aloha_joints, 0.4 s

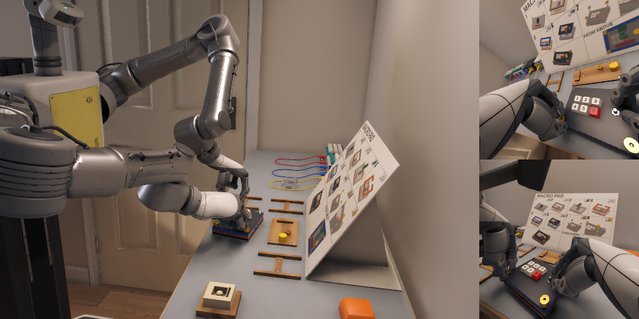R joints 75 65 -83 128 -159 44 -62, 552 -65 45, 16 58 -80, 97 7 24, 6, tips 17 40 134, 26 61 135, 7 62 135, -11 44 71. L joints 115 31 -113 109 -101 74 -42, 526 51 45, 0 -1 -100, -81 -59 0, 13, tips 16 -35 134, 26 -63 135, 7 -65 135, -11 -47 60. Torso joints 649. Base. Camera 707 -917 481, -16 94 -30, 98 17 2
[2.010, 0.533, -1.972, 1.903, -1.767, 1.299, -0.735, 0.12, 0.016, -0.035, 0.134, 0.026, -0.063, 0.135, 0.007, -0.065, 0.135, -0.011, -0.047, 0.060, 1.309, 1.126, -1.449, 2.242, -2.772, 0.766, -1.090, 0.06, 0.017, 0.040, 0.134, 0.026, 0.061, 0.135, 0.007, 0.062, 0.135, -0.011, 0.044, 0.071, 0.649, 0.000, 0.000, 0.000]

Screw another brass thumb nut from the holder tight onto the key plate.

[1.916, 0.426, -1.968, 1.536, -1.294, 1.578, -0.279, 0.15, 0.016, -0.034, 0.134, 0.025, -0.065, 0.135, 0.007, -0.068, 0.135, -0.011, -0.046, 0.061, 1.284, 1.108, -1.459, 2.223, -2.790, 0.765, -1.087, 0.33, 0.013, 0.016, 0.137, 0.026, 0.062, 0.135, 0.006, 0.072, 0.139, -0.011, 0.044, 0.071, 0.649, 0.000, 0.000, 0.000]
